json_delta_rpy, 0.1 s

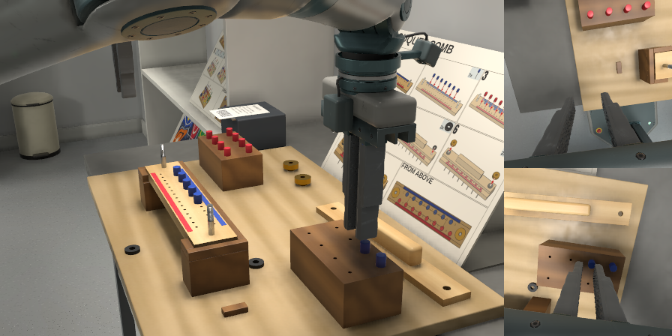R 631 -333 112, -1 1 -100, -2 -100 -1, 18. L 462 203 184, 0 0 -100, -2 -100 0, 42. Camera 273 -921 441, 33 88 -35, 93 -37 -3

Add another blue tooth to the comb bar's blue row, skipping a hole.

{"right": {"position": {"x": 0.3, "y": -0.4, "z": -1.2}}}
